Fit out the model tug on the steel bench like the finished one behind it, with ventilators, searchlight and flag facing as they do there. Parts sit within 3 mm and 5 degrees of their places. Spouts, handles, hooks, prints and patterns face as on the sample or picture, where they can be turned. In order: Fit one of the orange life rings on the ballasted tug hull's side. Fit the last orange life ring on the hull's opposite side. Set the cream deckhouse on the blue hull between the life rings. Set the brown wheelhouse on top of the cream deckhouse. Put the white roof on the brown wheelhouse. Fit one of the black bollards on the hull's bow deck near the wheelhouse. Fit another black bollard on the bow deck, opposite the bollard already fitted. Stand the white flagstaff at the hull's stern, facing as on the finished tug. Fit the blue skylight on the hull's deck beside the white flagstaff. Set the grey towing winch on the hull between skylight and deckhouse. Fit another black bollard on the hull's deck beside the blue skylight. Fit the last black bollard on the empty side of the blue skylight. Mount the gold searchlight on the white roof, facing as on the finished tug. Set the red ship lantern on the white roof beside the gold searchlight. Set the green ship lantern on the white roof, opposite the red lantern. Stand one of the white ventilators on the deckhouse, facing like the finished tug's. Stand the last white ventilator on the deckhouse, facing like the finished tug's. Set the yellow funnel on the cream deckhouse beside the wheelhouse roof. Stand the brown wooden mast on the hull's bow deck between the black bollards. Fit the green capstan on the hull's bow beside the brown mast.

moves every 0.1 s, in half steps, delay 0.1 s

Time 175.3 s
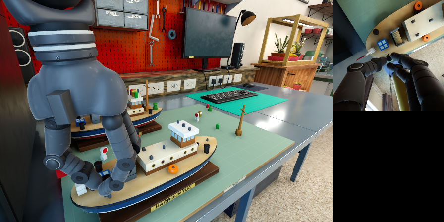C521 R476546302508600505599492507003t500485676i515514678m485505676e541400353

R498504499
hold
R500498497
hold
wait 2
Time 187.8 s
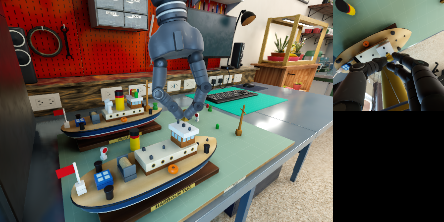C521 R510530337518597487598483509002t500487677i515517679m485506676e591397364

R500496497t500507497i500489495
hold
hold
hold
R498500496500496500500
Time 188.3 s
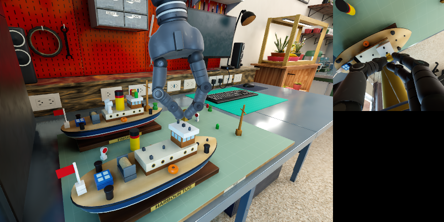C521 R510530337518597487598483509002t500487677i515517678m485506676e591397364

R497502498501494498500
R497502498501494498500
R497502498501496498500
R500504497
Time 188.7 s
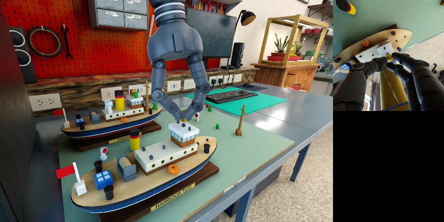C521 R509530337519597488598482512002t500487677i515517678m485506676e589397363

R500504497
R500504497
R500506497
R500508497
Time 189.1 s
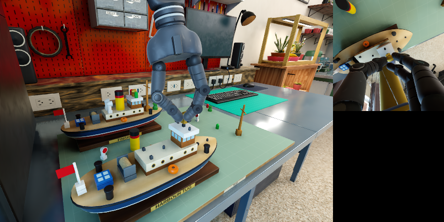C521 R509531337520597488597482513002t500487677i515517678m485506676e589398364

R500510497
R500510497
R500510497
hold
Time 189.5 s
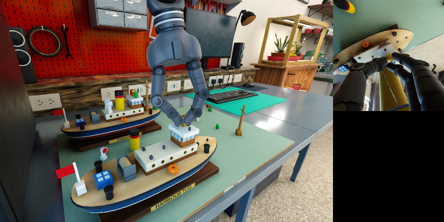C521 R509534337520597488597482513002t500487677i515517678m485506676e588399364

hold
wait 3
R500498497t500503499i500495499
R500496497t500499500i500499500
R500494497t500499500i500501500m500502500
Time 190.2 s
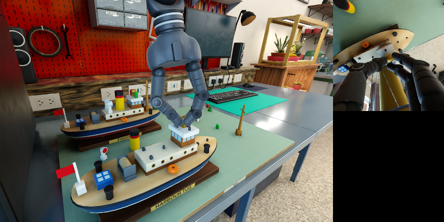C521 R509534337520597488597482513002t500486677i515517678m485506676e588400365

R500494497t500498500i500503500m500503500
R500488497t500497499i500504499m500505500
R500480500t500492499i500507499m500511501
R504470511t500492500i500504500m500511502
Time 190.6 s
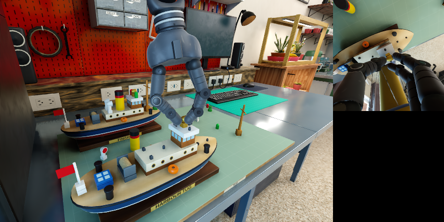C521 R509532337520597488597482513009t500483676i515520678m485509675e588399364

R511466529t500495500i500501500m500510502
R520474556502506501500e538488494
R528488578502512501500i500498500
R535504598502524501500
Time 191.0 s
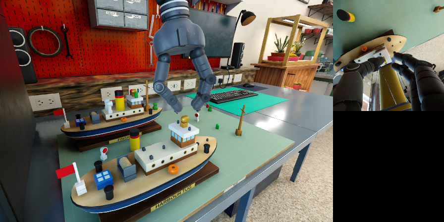C521 R513527346519598488598482510022t500477676i515523678m485520677e594396363

R539518606503534500500m500502500
R539524609504546501500
R537524602506554502500e556538513
R534520596509558502500
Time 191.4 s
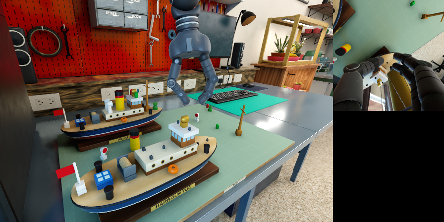C521 R520531369514598484597483483022t500477676i515521678m485522677e606402365

R534520590510562500500
R534520590508566499500
R532520589507568501500
R532520589508566499500
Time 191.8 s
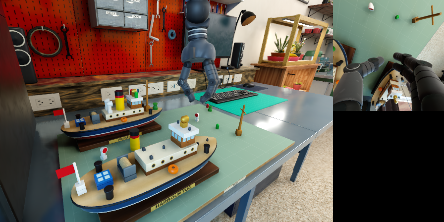C521 R528536388507598484580485442022t500477676i515521678m485522677e616409367

R532520586508566499500e528536507
R529520586508566499500e521532506
R532520586508566496500
R532518589507566495500
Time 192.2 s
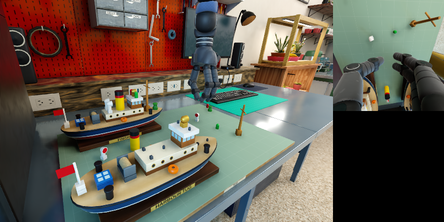C521 R534541407501599486544487411022t500477676i515521678m485522677e623416368

R531518587507566495500
R531520587507566495500
R531520587507566495500
R531520587505564497500
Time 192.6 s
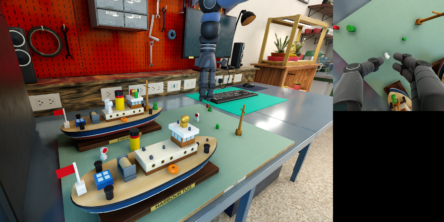C521 R541546426499599489497489401022t500477676i515521678m485522677e624424370

R531520590504562495500e472534513
R533520594504556495500
R534522600502550494500
R535524601502540494500
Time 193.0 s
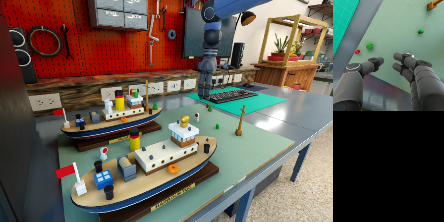C521 R547550444498600491459491409022t500477676i515521678m485522677e620431373

R533524597504530495500
R527520582504520498500
R522518563503510500500
R512514540503504500500
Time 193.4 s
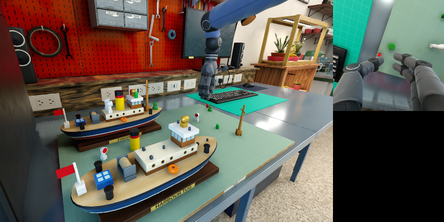C521 R556556466498600492438492422022t500477676i515521678m485522677e607439376

R507512523
R501510511
R502510504
hold
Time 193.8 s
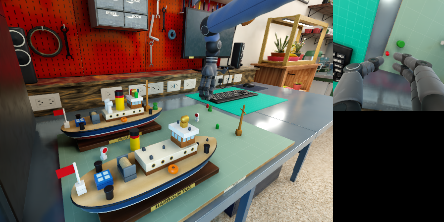C521 R557559472498600492437493423022t500477676i515521678m485522677e600444378

R500498497
hold
hold
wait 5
R502502494
